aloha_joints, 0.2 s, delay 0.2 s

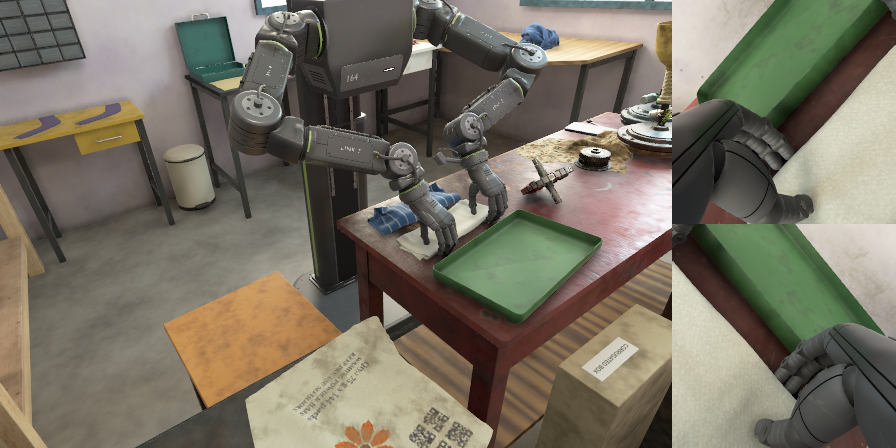R joints 65 43 -98 105 32 -50 63, 502 -116 773, -4 0 -100, 94 35 -3, 32, tips 13 17 104, 18 62 105, 3 62 105, -11 62 102, -23 64 92. L joints 65 30 -100 106 25 -74 93, 477 51 773, -4 -1 -100, -100 -1 4, 32, tips 12 -17 105, 18 -61 106, 3 -62 105, -10 -62 102, -23 -64 92. Torso joints 705. Base. Camera 1058 -677 1305, -74 42 -52, 53 84 -7
[1.129, 0.519, -1.750, 1.856, 0.442, -1.285, 1.622, 0.39, 0.012, -0.017, 0.105, 0.018, -0.061, 0.106, 0.003, -0.062, 0.105, -0.010, -0.062, 0.102, -0.023, -0.064, 0.092, 1.136, 0.758, -1.711, 1.829, 0.564, -0.872, 1.104, 0.40, 0.013, 0.017, 0.104, 0.018, 0.062, 0.105, 0.003, 0.062, 0.105, -0.011, 0.062, 0.102, -0.023, 0.064, 0.092, 0.705, 0.000, 0.000, 0.000]

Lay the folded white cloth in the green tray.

[1.125, 0.520, -1.752, 1.854, 0.440, -1.282, 1.623, 0.25, 0.012, -0.023, 0.105, 0.018, -0.055, 0.105, 0.003, -0.057, 0.105, -0.010, -0.058, 0.102, -0.023, -0.060, 0.092, 1.133, 0.759, -1.712, 1.828, 0.562, -0.869, 1.104, 0.29, 0.013, 0.022, 0.104, 0.018, 0.058, 0.105, 0.003, 0.059, 0.105, -0.011, 0.057, 0.102, -0.023, 0.059, 0.092, 0.704, 0.000, 0.000, 0.000]
